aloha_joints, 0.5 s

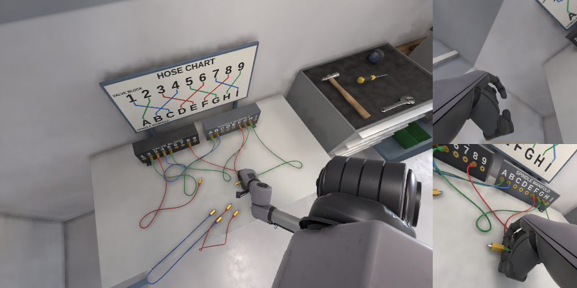R joints -37 2 97 -40 -39 84, 225 -341 -3, 10 7 -99, 61 -79 0, 0, tips 15 34 107, 22 54 108, 5 44 70, -11 40 62, -27 37 56. L joints -25 15 140 0 -50 0, 406 311 296, 48 15 -86, -87 21 -45, 12, tips 16 -28 108, 23 -66 109, 5 -43 74, -11 -40 66, -27 -38 59. Torso joints 601. Base. Head -58 62. Camera 194 -55 896, 25 -40 -88, -85 -52 0
[-0.438, 0.269, 2.444, 0.003, -0.869, 0.004, 0.12, 0.016, -0.028, 0.108, 0.023, -0.066, 0.109, 0.005, -0.043, 0.074, -0.011, -0.040, 0.066, -0.027, -0.038, 0.059, -0.650, 0.038, 1.698, -0.703, -0.673, 1.459, 0.00, 0.015, 0.034, 0.107, 0.022, 0.054, 0.108, 0.005, 0.044, 0.070, -0.011, 0.040, 0.062, -0.027, 0.037, 0.056, 0.601, 0.000, 0.000, 0.000, -1.018, 1.083]

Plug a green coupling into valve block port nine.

[-0.436, 0.269, 2.443, 0.003, -0.869, 0.004, 0.12, 0.016, -0.028, 0.108, 0.023, -0.066, 0.109, 0.005, -0.043, 0.074, -0.011, -0.040, 0.066, -0.027, -0.038, 0.059, -0.670, 0.034, 1.823, -0.631, -0.756, 1.358, 0.00, 0.016, 0.044, 0.104, 0.021, 0.045, 0.104, 0.005, 0.044, 0.065, -0.011, 0.041, 0.057, -0.027, 0.038, 0.053, 0.601, 0.000, 0.000, 0.000, -1.017, 1.083]
